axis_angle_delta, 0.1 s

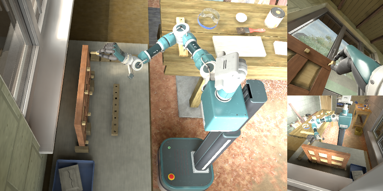R 635 -310 308, 100 -2 -3, 3 0 100, 2, tips 14 35 124, 16 59 126, 7 44 66, -9 40 59, -19 36 59. Base. Camera 559 686 1615, -10 -49 -86, -99 3 10

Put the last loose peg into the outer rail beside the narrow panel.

position: 0.3 -0.1 0.2; rotation: 0.21 -0.98 -0.02 1.1; gripper: 0.0; thumb: 0.4 2.7 -1.2; index: 0.5 -2.9 -1.4; middle: 0.0 0.0 0.0; ring: 0.0 0.0 0.0; little: 0.1 0.0 0.0
base: 0.0 0.0 0.0
